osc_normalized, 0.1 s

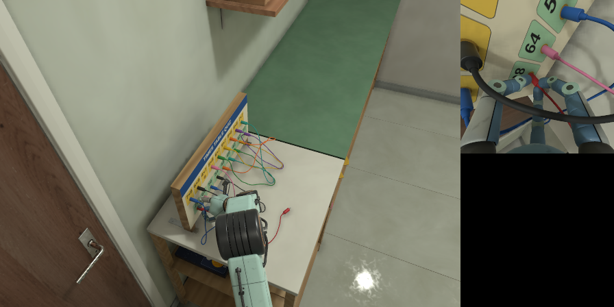R 414 -448 92, 75 -3 -66, -66 3 -75, 11, tips 0 -19 147, 9 6 145, -7 6 145. Base. Camera -64 139 1198, 34 -59 -73, -89 -45 -6

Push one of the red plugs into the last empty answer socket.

[0.023, 0.002, 0.002, 0.000, 0.000, 0.000, 1.00, 0.000, 0.000, 0.000, 0.000, 0.000, 0.000, 0.000, 0.000, 0.000, 0.000, 0.000, 0.000]
